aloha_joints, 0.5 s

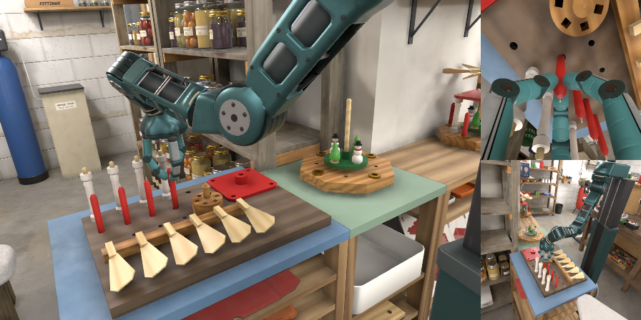R joints -37 34 74 -41 -100 -106, 514 233 911, 0 0 -100, -67 74 0, 8, tips 0 -12 151, 10 6 152, -11 6 152. Torso joints 722. Base. Camera -216 317 1213, 88 -30 -36, -35 -94 -6
[-0.638, 0.594, 1.296, -0.712, -1.750, -1.851, 0.05, 0.000, -0.012, 0.151, 0.010, 0.006, 0.152, -0.011, 0.006, 0.152, 0.722, 0.000, 0.000, 0.000]

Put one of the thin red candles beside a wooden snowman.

[-0.501, 0.568, 1.482, -0.716, -1.834, -2.004, 0.04, 0.000, 0.004, 0.142, -0.013, -0.008, 0.135, 0.012, -0.007, 0.136, 0.722, 0.000, 0.000, 0.000]
